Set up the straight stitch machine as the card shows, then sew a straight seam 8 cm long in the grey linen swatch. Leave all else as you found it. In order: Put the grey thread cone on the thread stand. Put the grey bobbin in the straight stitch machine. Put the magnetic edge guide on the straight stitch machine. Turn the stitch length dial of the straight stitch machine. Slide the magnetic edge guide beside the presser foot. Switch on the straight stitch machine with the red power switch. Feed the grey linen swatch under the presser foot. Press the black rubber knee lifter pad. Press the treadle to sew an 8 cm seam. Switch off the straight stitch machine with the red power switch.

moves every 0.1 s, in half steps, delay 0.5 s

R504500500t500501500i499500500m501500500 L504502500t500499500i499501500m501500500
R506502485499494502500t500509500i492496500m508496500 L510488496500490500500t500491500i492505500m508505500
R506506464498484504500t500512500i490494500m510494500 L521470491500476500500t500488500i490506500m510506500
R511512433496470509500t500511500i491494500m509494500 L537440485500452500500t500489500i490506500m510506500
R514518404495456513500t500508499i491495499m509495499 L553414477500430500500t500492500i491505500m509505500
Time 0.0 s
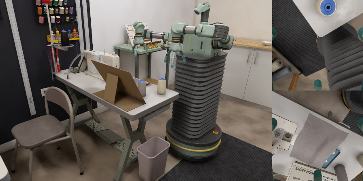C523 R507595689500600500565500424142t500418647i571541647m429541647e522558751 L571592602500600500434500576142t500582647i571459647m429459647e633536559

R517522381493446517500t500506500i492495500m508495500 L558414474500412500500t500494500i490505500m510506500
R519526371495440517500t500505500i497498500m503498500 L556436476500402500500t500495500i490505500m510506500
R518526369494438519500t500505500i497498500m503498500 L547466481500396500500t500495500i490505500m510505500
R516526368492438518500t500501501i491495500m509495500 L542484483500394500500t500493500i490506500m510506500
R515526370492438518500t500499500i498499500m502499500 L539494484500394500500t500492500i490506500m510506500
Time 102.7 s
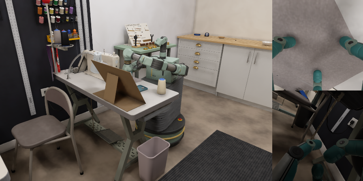C523 R429729715407497462462498593009t500500647i516510608m484509608e450687779 L483650671499600500551501414085t500550646i543475646m457475647e543603635

R526496474500498500500i500495499
Li501500501
hold
hold
Lm500501500
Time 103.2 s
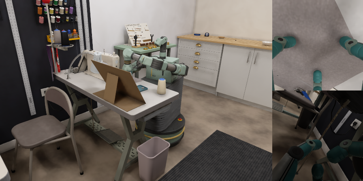C523 R436728708408498461461500592011t500500647i517515610m484509608e454692777 L483650671500600500551500414085t500550646i543475646m456474646e543603635

hold
hold
R498500495
R493506486502502501500 Lm500501501
R486516472504502500500e504512480 Li502500500
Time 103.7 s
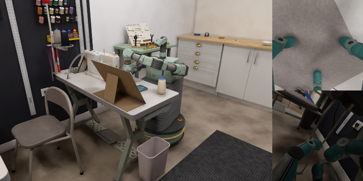C523 R438728705408498460460500592010t500500647i517510609m484509608e455693776 L483650671500600501551501414085t500550646i543475647m456474646e543603635

R478526458507504499500e513522475
R470536448510506496500e519528471
R463548439512508492500e524534464
R455562436512508486500e528538460
R450576434511510479500e534540456
R447590435509512469500e537542453 Lm500501500
R448604437506514459500e542542450 Li501500500
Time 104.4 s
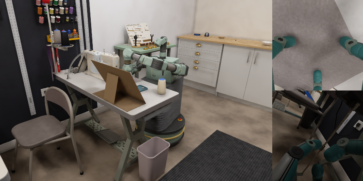C523 R435732699407500462462497593010t500500647i517510609m484509608e456696772 L483650671500600500551501414085t500550646i544475647m456475647e543603635

R452618443500516448500e546542448
R462630452495516439500e548540448
R478636460486518434500e550538447
R495638465480520429500e549534449
R512634470474524428500e549532449
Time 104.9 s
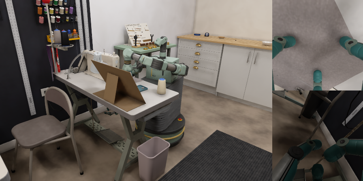C523 R425749686406516470469495595010t500500647i517510609m484509608e464705763 L483650671499600500551501414085t500550646i544475647m456475647e543603635

R527626472466526430500e548528453
R539614473465526433500e546524456
R546598474463526439500e542518461
R549580477466524447500e537514468
R545562480468524456500
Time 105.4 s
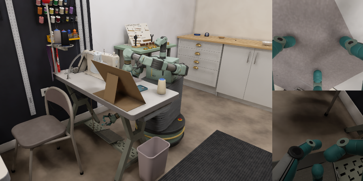C523 R420777678419554479485514598010t500500647i517510609m484509608e474713752 L483650671499600500551501414085t500550646i544475646m456475647e543603635

R537546483475520466500
R527530487481514477500
R516516492488508486500 Li500500501
hold
hold
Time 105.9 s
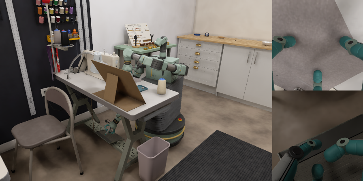C523 R429799672443578475513538591010t500500647i517510609m484509608e483717744 L483650671499600500551501414085t500550646i544475646m456475647e543603635

hold
hold
hold
Li501500500
R497496501
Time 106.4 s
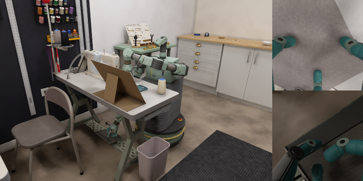C523 R433803671450582472524544587010t500500647i517510609m484509608e485717742 L483650671500600501551501414085t500550646i544475647m456475647e543603635

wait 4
R500500500 Lm501500500
R500504500
R502506501
R502508501
R500508500
R500508500
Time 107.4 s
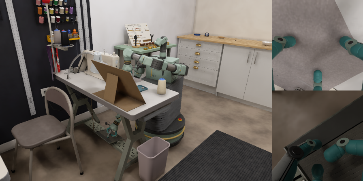C523 R433803671450582472524544587010t500500647i517510609m484509608e484717742 L483650671500600500551501414085t500550646i544475647m456475647e543603635

R500508500
R502508501
R502508501
R502508501
R502496501 L502498501500500500500
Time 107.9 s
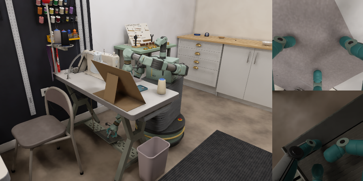C523 R433805671450582472524544587010t500500647i517510609m484509608e485717741 L483650671500600500551501414085t500550646i544475647m456475647e543603635

hold
Lm500500499
Lm499500500
Li499500500
hold
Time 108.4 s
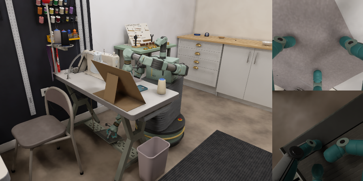C523 R433807670450582472524544586010t500501646i517510609m484509608e486717739 L483650671500600500551501414085t500550646i544475647m457475647e543603635

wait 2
R500506500 L503500499
R502514501 L501502498
R502516501 L499502497
L496502494
L494502493
L494502493
L494502493
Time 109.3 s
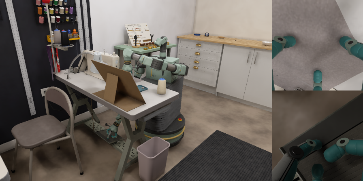C523 R433807670450582472524544586010t500501646i517510609m484509608e486717739 L483650671500600501551501414085t500550646i544475647m456475646e543603635

Rt500499501 L494502493
L494500493
L494500493
L494500493
L494502493
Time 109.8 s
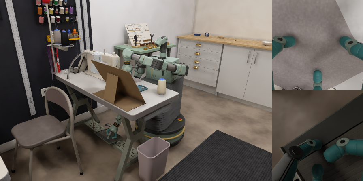C523 R433808670449582472523545586010t500500646i517510609m484509608e486717738 L482650670500600501551501414085t500550646i544475647m456475646e543603636

L494502493i498501500m500500501
L494502493
L494500493
L496502494i499500500
L496502494m498500500
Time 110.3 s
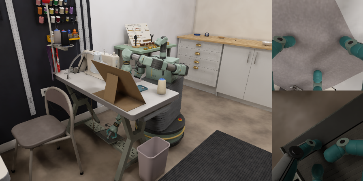C523 R433808670449582472523544586010t500500646i517510609m484509608e486717738 L481650669500600501551501414085t500550646i544475647m456475646e542603636

L496502494
L494502493m497500500
Rt500499502 L493502495
L493502495
L493502495
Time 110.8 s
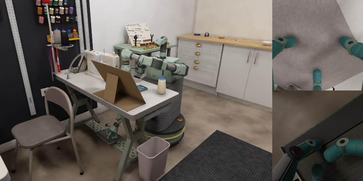C523 R433808670449582472523544586010t500500646i517510609m484509608e486717738 L480650667499600501551501414084t500550646i543475647m458474647e542603636

L494502493
L494502493
R504496502t500498501 L496502494m498501500
R504486502 L496502494i500500501
R504484502 Li500500501
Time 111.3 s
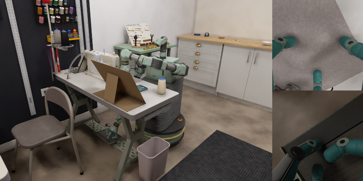C523 R433808670449582472523544586010t500501647i517510609m484509608e486717738 L478650666499600501551501414085t500550646i543475646m456475647e541602637

R502490501t500498501 Li500500501
Rt500499500 Li499500500m500500501
Rt500500499
Rt500501499
hold
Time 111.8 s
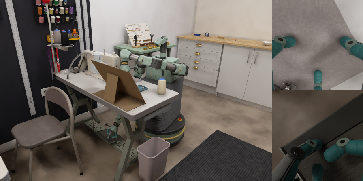C523 R433806671450582472524544587010t500500648i517510609m484509608e486718740 L477650665500600501551501414086t500550646i544475647m455475646e541602638

Li499501500
hold
R500502500 L502502501
R500514500 Lm500499500
R502518501 L501502498
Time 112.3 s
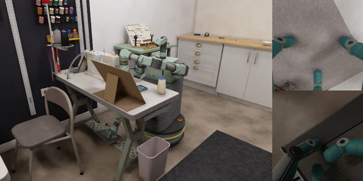C523 R433806671450582472524544587010t500500647i517510609m484509608e486717740 L477650665499600501551501414085t500550646i544474647m456475647e541602638

L499502497
R503512503 L495502496i499501500
L494502493
L494500493m499500500
L494500493
L494500493i499500500
L496500494
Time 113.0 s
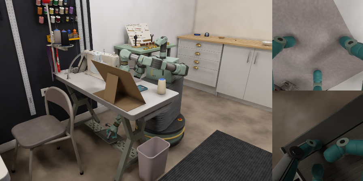C523 R433808670449582472523545586010t500500647i517510609m484509608e486717738 L477650665499600501551501414085t500550646i544475647m457474647e541602638

L496500494
L496500494m498501500
L493500495
L493500495
L494500493
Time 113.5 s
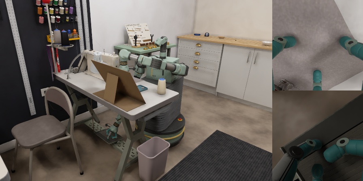C523 R433808670449582472523545586010t500500647i517510609m484509608e486717738 L475650663499600501551501414085t500550646i543475647m457474647e540602639

L496500494
L496500494
L494500493
L494500493i501500500m500499500
L494500493
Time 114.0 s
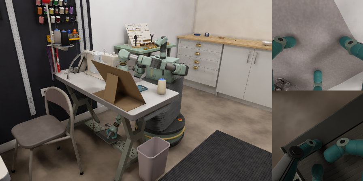C523 R433808670449582472523545586010t500500647i517510609m484509608e486717738 L474650662500600501551501414085t500550646i543475646m456475647e540602640

L496500494
L494500493
L494500493
L494500493
L496500494m499500500
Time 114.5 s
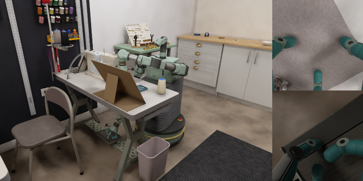C523 R433808670449582472523545586010t500500647i517510609m484509608e486717738 L473650661500600501551501414085t500550646i543475646m456475647e539602640

L496500494i499500500
L496500494m499501500
L494500493
L494500493
L494500493
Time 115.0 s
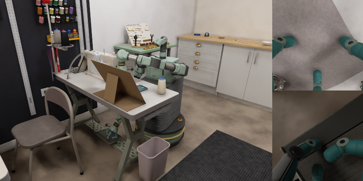C523 R433808670449582472523545586010t500500647i517510609m484509608e486717738 L471650659500600501551501414085t500550646i544475646m456474646e538602641

R503500503 L496500494
R503490503 L496500494
R505484504
Rt500499501 L499500497
Li500501501
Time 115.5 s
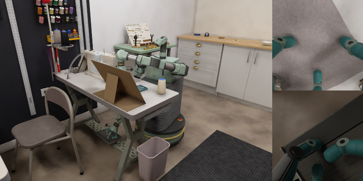C523 R433808670449582472523545586010t500500647i517510609m484509608e486717738 L470650658500600501551501414085t500550646i544474646m456475646e538602643

hold
Rt500501499
Lm500499501
hold
hold
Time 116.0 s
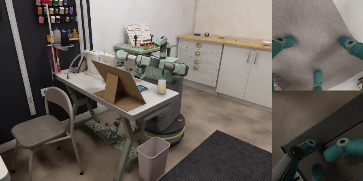C523 R433806671450582472524544587010t500500647i517510609m484509608e486718740 L469650657500600501551501414085t500550646i544474646m456475646e537602643

R502468501 L502492501i500502500
R505440504502498501500 L502480501
R522410524508482506500 L504466502
R542396546516464509500 L504454502i500499499
R564388566524446510500e439464635 L507446503m500500499
R578380578530434512500e426444636 L514440504
R586376590533428514500e417426630 L532432507i500499500
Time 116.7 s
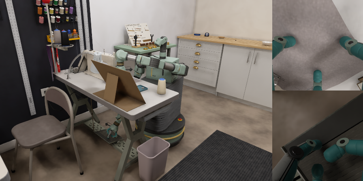C523 R433803671450582472524544587010t500501646i517510609m484509608e485718743 L469649657500600501551501414085t500550646i544476647m456474647e537602644

R587374599532426516500e418414620 L554422512
R580376609523432527500 L576416516
R570380618511440541500 L587414519
R562382626497446555500 L585422520
R553382628488448560500 L571436517
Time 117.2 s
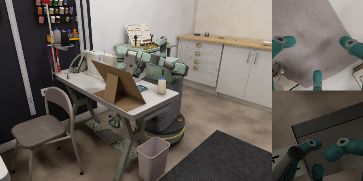C523 R445780683454583468489530595010t500500646i517510609m484509608e473710769 L470639657500600500551500414085t500550646i544475646m456474646e539595646

R545380631483450562500 L549458512
R534380631481452561500 L528476505
R520382634481456551500
R504384636484462534500
R489386636485466520500e392304488
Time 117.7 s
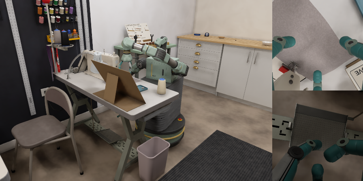C523 R458756707448572454445512582010t500500646i517510609m484509608e466692796 L485623661499600500551501414085t500550646i544474646m456474646e550584641

R477388633486470514500e379320437
R469388632485472509500e388348410
R463388634485474509500e418376412 Le497502501
R458386636485474509500e445398429 L504498502e497500501
R449386637485476509500e467418449 Le496506500
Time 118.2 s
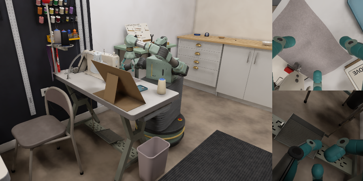C523 R461732734446548431421500562010t500500646i517510609m484509608e456658812 L489620662500600500551500414085t500550646i544474646m456474646e553582640

R439388631482490512500
R426390621478510517500
R423404600477526519500
R431424577480530518500
R442442556483526515500
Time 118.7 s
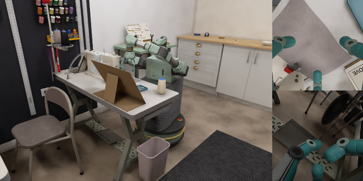C523 R453710761458538418411500546010t500500646i517510609m484509608e439631796 L489621662500600500551500414085t500550646i544474646m456474646e553582640

R447450545484524513500
R447452543486522512500
R441446547484526513500
R437440552484528513500
R435438553481530514500
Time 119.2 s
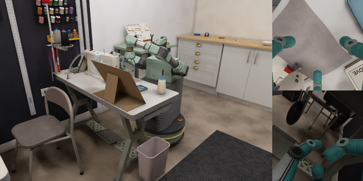C523 R439691780445522420417498556010t500500646i517510609m484509608e439625796 L489621662500600500551500414085t500550646i544474646m456474646e552582640

R439440553484528513500
R444446546486526514500
R463462532490518509500
R480478518
hold
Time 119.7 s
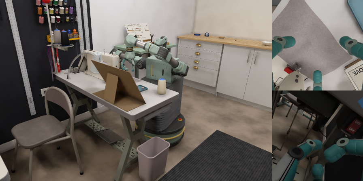C523 R425681790430509429428498570010t500500646i517510609m484509608e444616801 L489621662500600500551500414085t500550646i544474646m456474646e552582640

hold
hold
hold
hold
hold
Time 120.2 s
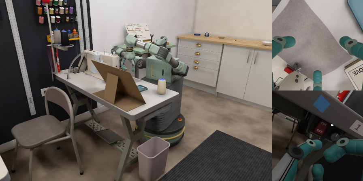C523 R417674796422500437437500578010t500500646i517510609m484509608e447612803 L489621662500600500551500414085t500550646i544474646m456474646e552582640

R504498500 L502498501
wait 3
R495498491e497500497 L503498499
R485496483e495494491
R473496471e490490483
R464496466e486492477
R466498466e489492480
R474498474e493492486
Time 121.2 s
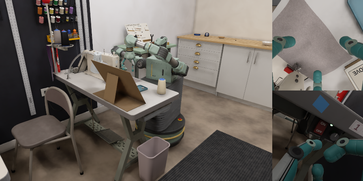C523 R417674796422500437437500578010t500500646i517510609m484509608e447612803 L488621662500600500551500414085t500550646i544474646m456474646e552582640

R481498479e497494492
R484496482
R486496486
R489496489
Rt500499501 L502498501
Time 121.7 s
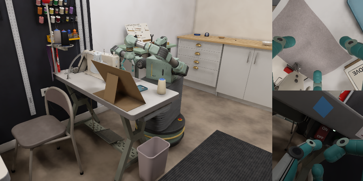C523 R411674790422500437437500578010t500500646i517510609m484509608e445610800 L488621662500600500551500414085t500550646i544474646m456474646e552582640

R500496500t500498501
R520494519t500497502
R544492540
R566492560e537506552
R571492564
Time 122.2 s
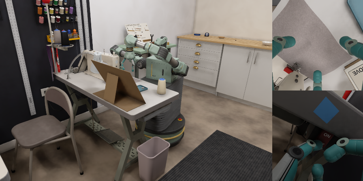C523 R408674787422500437437500578011t500502645i517510609m484509608e445609799 L488621662500600500551500414085t500550646i544474646m456474646e552582640

R554494548t500501500
hold
hold
hold
hold
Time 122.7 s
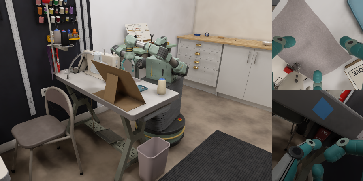C523 R415673793422500437437500578010t500499647i517510609m484509608e449609805 L488621662500600500551500414085t500550646i544474646m456474646e552582640

hold
hold
hold
hold
hold
